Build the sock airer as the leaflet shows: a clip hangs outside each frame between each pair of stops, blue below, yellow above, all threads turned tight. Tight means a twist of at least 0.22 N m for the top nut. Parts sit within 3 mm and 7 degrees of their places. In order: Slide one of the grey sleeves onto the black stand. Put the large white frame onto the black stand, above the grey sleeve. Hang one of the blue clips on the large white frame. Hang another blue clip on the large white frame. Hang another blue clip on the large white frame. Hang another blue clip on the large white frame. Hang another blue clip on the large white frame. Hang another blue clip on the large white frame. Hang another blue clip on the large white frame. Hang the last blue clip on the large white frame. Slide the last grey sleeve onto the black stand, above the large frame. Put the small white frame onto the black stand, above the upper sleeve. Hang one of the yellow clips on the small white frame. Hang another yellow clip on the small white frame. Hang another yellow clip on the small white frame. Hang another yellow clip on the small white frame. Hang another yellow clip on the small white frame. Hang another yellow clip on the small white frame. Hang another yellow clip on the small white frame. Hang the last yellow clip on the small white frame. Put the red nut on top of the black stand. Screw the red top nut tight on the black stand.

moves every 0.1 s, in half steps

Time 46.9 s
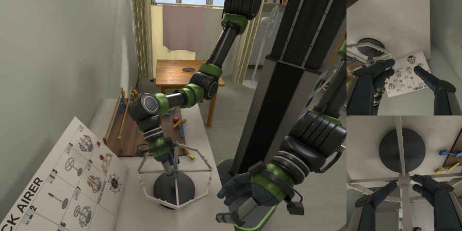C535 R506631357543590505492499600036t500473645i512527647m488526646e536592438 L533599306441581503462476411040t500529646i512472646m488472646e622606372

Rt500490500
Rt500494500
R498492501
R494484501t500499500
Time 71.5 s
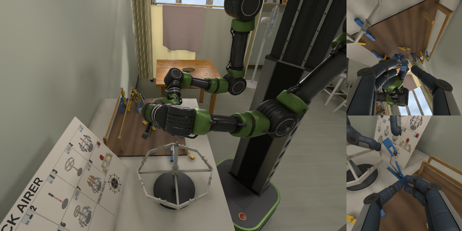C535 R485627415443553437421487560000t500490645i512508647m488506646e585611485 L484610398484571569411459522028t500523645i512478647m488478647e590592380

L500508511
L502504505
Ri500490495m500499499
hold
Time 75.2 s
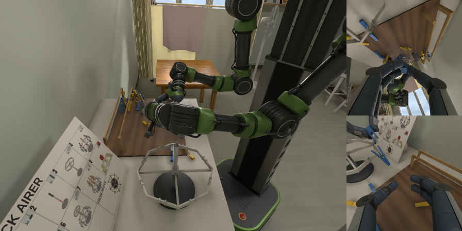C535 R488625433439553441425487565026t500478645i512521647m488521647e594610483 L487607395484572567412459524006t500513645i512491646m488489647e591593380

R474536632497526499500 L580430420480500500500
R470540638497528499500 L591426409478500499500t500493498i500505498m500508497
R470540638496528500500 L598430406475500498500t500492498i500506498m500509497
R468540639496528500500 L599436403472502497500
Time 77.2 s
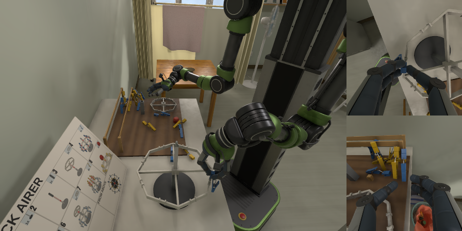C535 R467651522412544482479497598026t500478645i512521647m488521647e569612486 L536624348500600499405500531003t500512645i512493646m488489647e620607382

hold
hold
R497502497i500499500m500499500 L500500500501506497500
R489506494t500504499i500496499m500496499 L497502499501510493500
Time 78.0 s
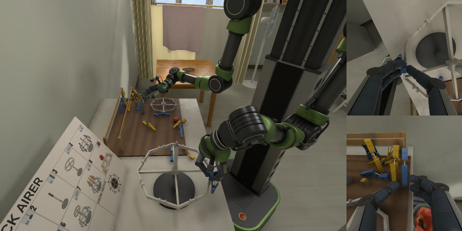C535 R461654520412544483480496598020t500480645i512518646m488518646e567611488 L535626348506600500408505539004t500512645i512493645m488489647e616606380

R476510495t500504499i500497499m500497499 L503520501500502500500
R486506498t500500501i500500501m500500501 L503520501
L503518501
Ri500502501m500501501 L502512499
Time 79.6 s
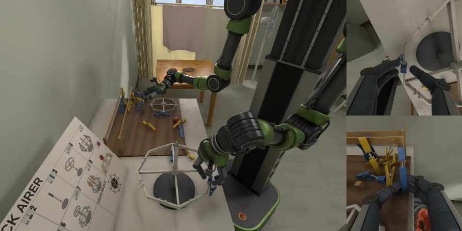C535 R458656520412544483480496598008t500487646i512512647m488512647e565611489 L535630348506600500408505540023t500521645i512482646m488479647e617606381

R502498499m500494497 Lm500497500
hold
R502494499i500493497m500493497 L502494499
R502484499 L502482499
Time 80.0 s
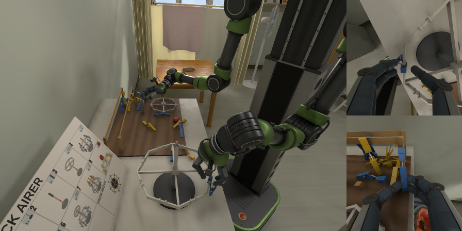C535 R458655520412544483480496598007t500488645i512512647m488512647e565611489 L535630348506600500408505540027t500523645i512479647m488478647e617606381

R502470499 L497468508498504501500
R502454499 L491454524497514503500
R503444501 L478454549493530508500
R503438501t500508497 L466460576489546514500
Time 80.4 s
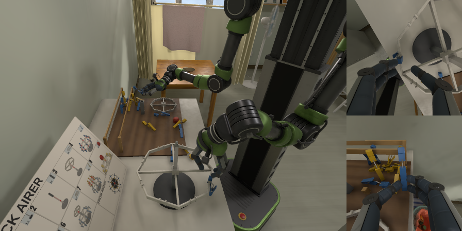C535 R458648520412545484480496598007t500488645i512512647m488512647e566611488 L533623353503600497413504549027t500523645i512479647m488478647e615605381

R505438496502498504500 L457470600485560520500
R508442483503492507500 L454476613484566523500
R515450460510482517500 L453478615483568525500
R523462430519470527500 L451480616485570526500
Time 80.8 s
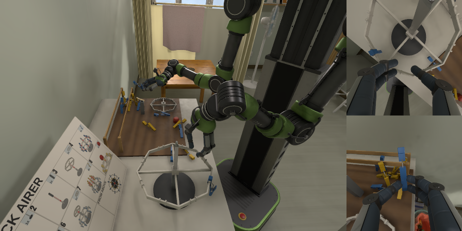C535 R459639516411540480474491596007t500488645i512512647m488512647e568612487 L524619372487598488438501579027t500523645i512479647m488478647e614606387

R533470406524460538500 L451480616487570530500
R537476391527454545500 L451480616488568532500
R538478389526452548500 L454480617489568534500
R539480386525450550500 L454480617489568534500
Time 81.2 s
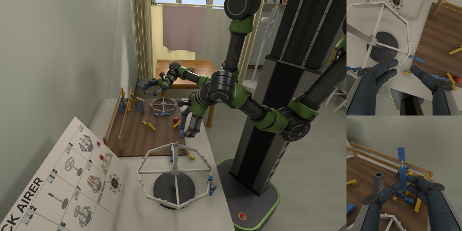C535 R465634497411522460455467583007t500488645i512512647m488512647e574612481 L514615392464593490475500597027t500523645i512479647m488478647e613606392

R539480386522448549500 L452480618491568535500
R538480384518448551500 L449480617491566535500
R536480385517448552500 L449480617495566537500
R534480386515448553500 L449480615496566539500
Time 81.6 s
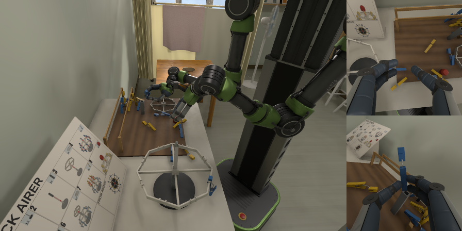C535 R471630476423502436447443562007t500488645i512512647m488512647e578612479 L504612413444583504515505599027t500523645i512479647m488478647e610605396

R535480388513448553500 L451480614497564541500
R536480390510450552500 L452480614498564540500
R533482402508456547500 L456482601499556536500
R525484423506464537500 L465486579500544529500
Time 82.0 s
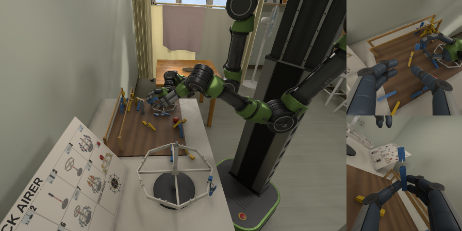C535 R477627457446487417452424543007t500488645i512512647m488512647e578612479 L495609433432569526547514587027t500523645i512479647m488478647e605603399

R516488449504476524500 L477490552500528520500
L492494526502516510500
L500496509
hold
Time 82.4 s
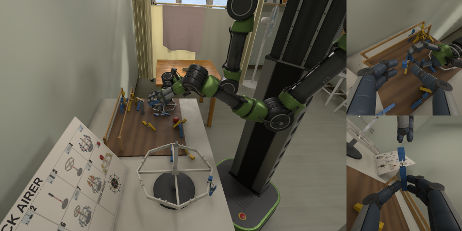C535 R478626452454484413454420539007t500488645i512512647m488512647e577612480 L493608438431564533555516582027t500523645i512479647m488478647e602601400

hold
hold
L502504499503496503500
L500512500508494503500
L497520503513492505500
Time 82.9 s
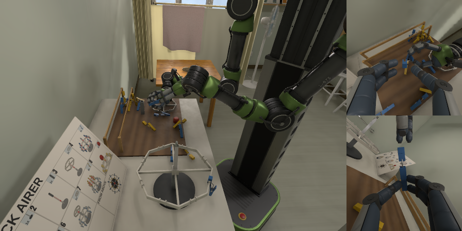C535 R478626453454484413454420539007t500488645i512512647m488512647e577612480 L493609438430563533553515583027t500523645i512479647m488478647e603602400

L492524506516492506500
L488524508
L488520508508496503500
L490512507
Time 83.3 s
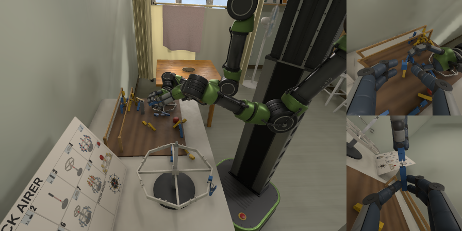C535 R478626452454484413454420539007t500488645i512512647m488512647e577612480 L491613439427559535550510586027t500523645i512479647m488478647e605603400

L494508505
hold
hold
L502498499
hold
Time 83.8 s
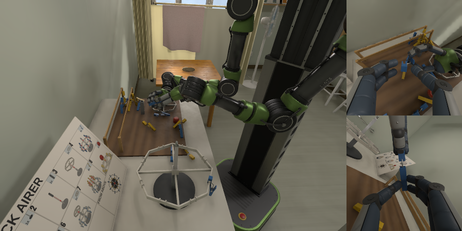C535 R478626452454484413454420539007t500488645i512512647m488512647e577612480 L489614440427559535549510586027t500523645i512479647m488478647e605603400

hold
Lt500496500i500505500m500506500
hold
Lt500496500i500505500m500506500
Lt500496500i500505500m500506500
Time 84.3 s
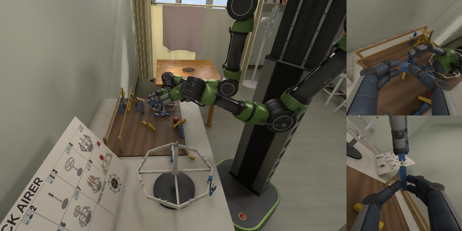C535 R478626452454484413454420539007t500488645i512512647m488512647e577612480 L489614440427559535549510586019t500519645i512483647m488483647e605603400

Lt500496500i500505500m500506500
Lt500496500i500505500m500506500
Lt500496500i500505500m500506500
Lt500496500i500505500m500506500
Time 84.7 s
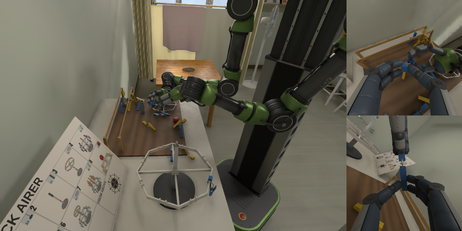C535 R478626452454484413454420539007t500488645i512512647m488512647e577612480 L489614440427559535549510586009t500515645i512488647m488489647e605603400

Lt500501500i500503500m500501499
Lt500497499i500503499m500503498
Lt500493497i500504497m500505497
Lt500490496i500506497m500507497
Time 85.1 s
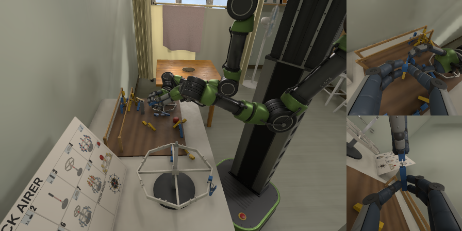C535 R478626453454484413454420539007t500488645i512512647m488512647e577612480 L489614440427559535549510586007t500514645i512490646m488491647e605603400

hold
L503498501
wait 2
Rt500504499i500496499m500496499
Rt500499500i500499500m500499500
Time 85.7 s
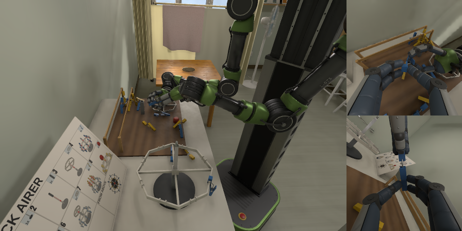C535 R478626453454484413454420539008t500487645i512512647m488512647e577612480 L489614440427559535549510587006t500513645i512490646m488491646e605603400

Rt500499500i500502500m500502500
Rt500498500i500503500m500503500
Rt500497500i500504500m500504500
Rt500492500i500508500m500508500
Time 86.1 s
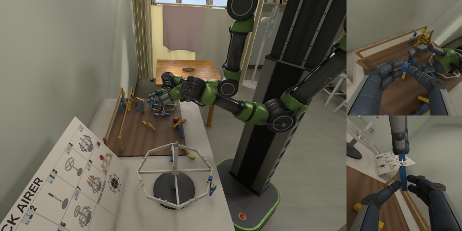C535 R478626453454484413454420539013t500485646i512515647m488515647e577612480 L489614440427559535549510587005t500513645i512490646m488492646e605603400

hold
Li500508497m500503499
hold
Rt500499500
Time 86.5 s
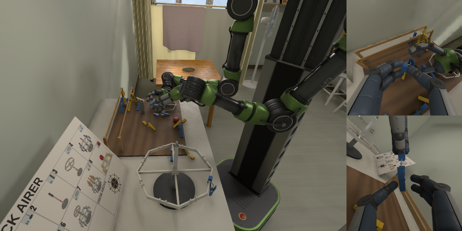C535 R478626452454484413454420539027t500478646i512521647m488521647e577612480 L489614440427559535549510586004t500512644i512489647m488493646e605603400

R506500504
R511502515
R519504529501498502500
R527506541503496503500
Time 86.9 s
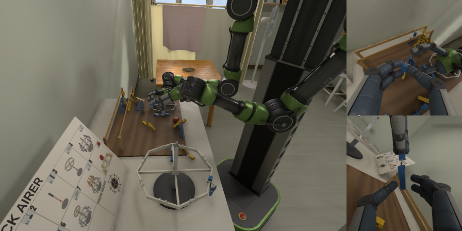C535 R480626455454484413454420538027t500477646i512522647m488522647e578612480 L489614440427559535549510586004t500512644i512489647m488493646e605603400

R532510538513488509500 L503498492500496496500
R534512522525478517500 L504500479499490487500
R533512500536468527500 L503502457499480474500
R531514486543460533500 L503504433500468461500
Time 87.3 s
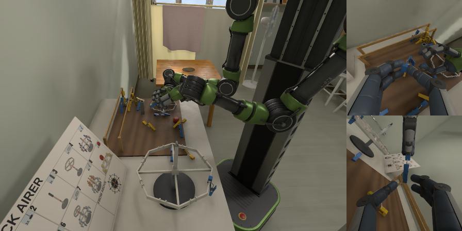C535 R484629459462490408457414527027t500477646i512522647m488522647e576612480 L489614438428562532547508588004t500512644i512489647m488493646e604602399

R531514477546456539500 L503504413499458450500
R531512475547452540500 L503504404500452445500
R530512473545450541500 L502506403500448445500
R528510474545450541500 L502506403501446445500
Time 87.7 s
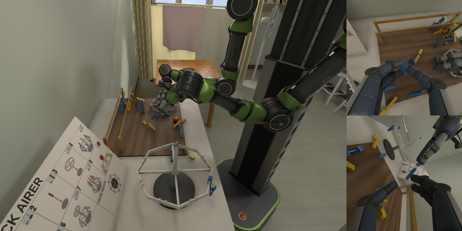C535 R490632455488510401476403493027t500477646i512522647m488522647e574612481 L490616423444581517524497597004t500512644i512489647m488493646e598599396

R528510474541448543500 L503506404502444446500
R529510476540448541500 L503506404502444446500
R530512473539446542500 L503508404501444449500t500494498i500509496
R530512473537446543500 L502508403502442451500
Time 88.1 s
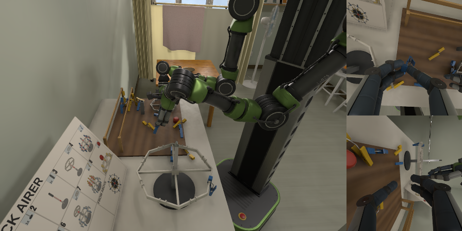C535 R496635451515538409511408463027t500477646i512522647m488522647e573612481 L490618404473596502485494599004t500512644i512489647m488493646e589593392

R530510473537446543500 L503512409502446455500
R530510473534446542500 L505516419503454463500
R530510473534444542500 L509520437502468475500
R530510473534444542500 L510522458501482487500m500502500
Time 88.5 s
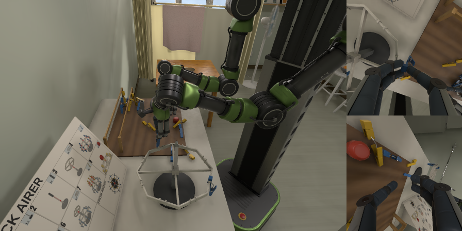C535 R501638446530562428547424455027t500477646i512522647m488522647e576612481 L491621389497600500457499590004t500512645i512490646m488493646e583588387

R532510473534444542500 L510518478
R532510473532444543500
R532512473532444543500
R532512474532444543500
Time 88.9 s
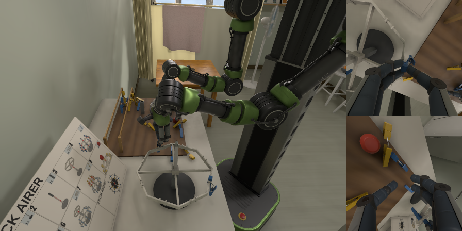C535 R505640443533580451575446462027t500477646i512522647m488522647e581612483 L492624386499600500454500589004t500512645i512490646m488493646e583588386

R532512473532446543500
R533512472533446544500
R533514472531446545500
R534512474531446545500
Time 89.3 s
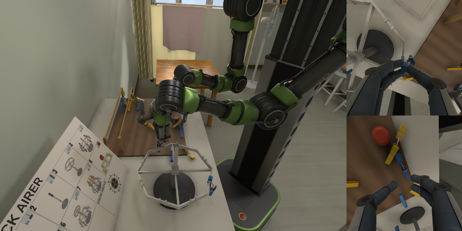C535 R511643438519596482596478486027t500477646i512522647m488522647e587610490 L492624386499600500454500589004t500512645i512490646m488493646e583588386

R531512477528452538500
R525508482523462531500
R517506488513476520500
hold
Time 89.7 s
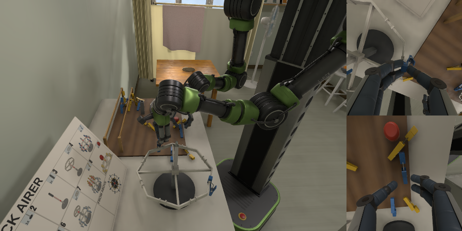C535 R515645435502600499600499508027t500477646i512522647m488522647e589609498 L492623386499600500454500589004t500512645i512490646m488493646e583588386

R505502498502496504500
hold
hold
R503498501
R503502501 L502494499
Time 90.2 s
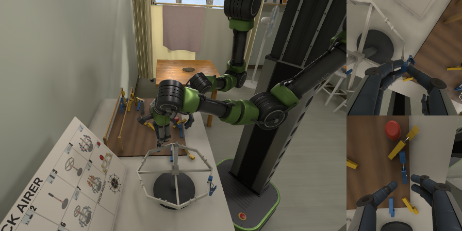C535 R515645435500600500599500510027t500477646i512522647m488522647e590609499 L492624386499600500454500589004t500512645i512490646m488493646e583588386

R503508503 L502488499
R502522504502502499500 L500478500502500499500
R502538505 L498470501504500500500
R502546504 L486466504513498501500
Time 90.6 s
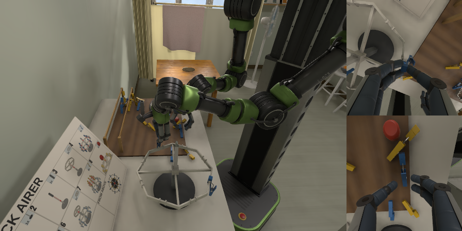C535 R515649435500600501600499510027t500477646i512522647m488522647e590609499 L492621386499600500454499589004t500512645i512490646m488493646e582587386

R503546503 L467468508529496500500
R503536501 L448474512545492502500
R503524501 L434480514558488502500
R502512499 L437486515556486503500
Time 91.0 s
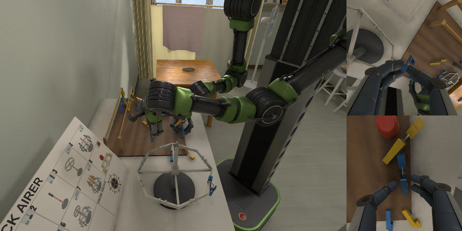C535 R515656436501600501600499509027t500477646i512522647m488522647e591608500 L484616389499597523451480585004t500512645i512490646m488493646e576580381

L450488511547486501500
L468492508531490501500
hold
hold
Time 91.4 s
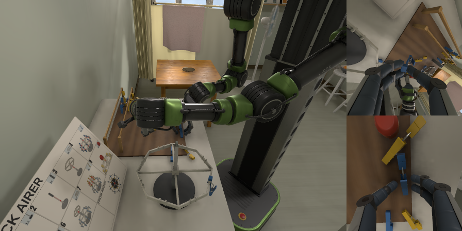C535 R515657436500600501600499509027t500477646i512522647m488522647e591608500 L476615391496590543446462575004t500512645i512490646m488493646e572573377

hold
hold
Rt500506500i500494500m500494500
L503498501
Rt500506500i500494500m500494500
